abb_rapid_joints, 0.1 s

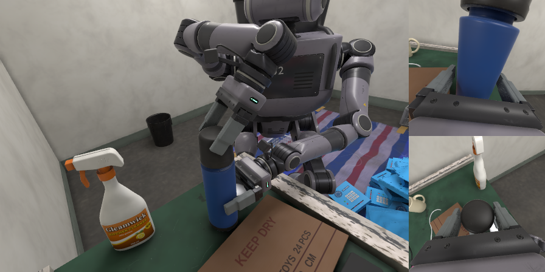R joints 121 12 -116 66 -92 101 108, 575 -222 257, 26 -59 -77, -91 -41 1, 72. L joints 52 -11 -61 58 -141 11 1, 575 -223 98, 56 -82 -11, -82 -57 0, 94. Torso joints 98. Camera 946 -156 477, -85 -19 -49, -15 98 -12
T_ROB_R: MoveAbsJ [120.5,11.9,-116.2,65.6,-92.4,101.5,108.2], vmax, fine, tool0;
T_ROB_R: g_MoveTo 72.1;
T_ROB_L: MoveAbsJ [52.4,-10.7,-60.7,57.6,-140.9,11.3,0.8], vmax, fine, tool0;
T_ROB_L: g_MoveTo 94.0;
Set_torso [97.5];

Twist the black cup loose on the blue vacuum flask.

T_ROB_R: MoveAbsJ [121.5,12.7,-116.0,65.6,-92.7,101.8,107.1], vmax, fine, tool0;
T_ROB_R: g_MoveTo 62.3;
T_ROB_L: MoveAbsJ [46.2,-5.5,-55.8,71.0,-146.2,18.3,1.3], vmax, fine, tool0;
